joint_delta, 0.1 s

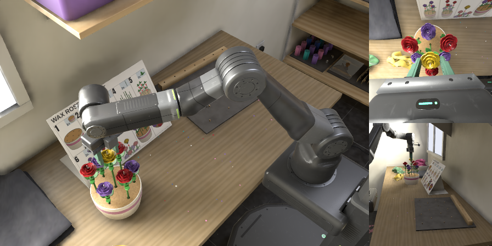R joints -55 53 43 0 84 53, 492 514 1095, 0 0 -100, 5 -100 0, 48. Torso joints 525. Base. Camera -121 824 1988, 45 -47 -76, -72 -69 0

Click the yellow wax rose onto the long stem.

R500498492499513500494 B500500500
